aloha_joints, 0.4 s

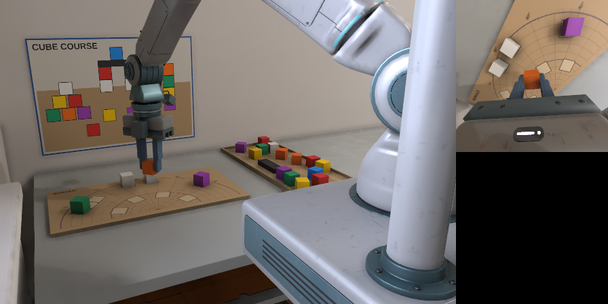R joints -32 49 -11 88 12 44 66, 585 247 79, 0 0 -100, -76 -66 0, 29. Torso joints 536. Base. Camera -318 469 382, 87 -41 -29, -43 -90 -1
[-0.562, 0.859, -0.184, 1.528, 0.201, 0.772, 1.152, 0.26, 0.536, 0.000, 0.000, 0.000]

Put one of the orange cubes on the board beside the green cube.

[-0.678, 0.949, -0.153, 1.334, 0.168, 0.864, 1.181, 0.00, 0.536, 0.000, 0.000, 0.000]
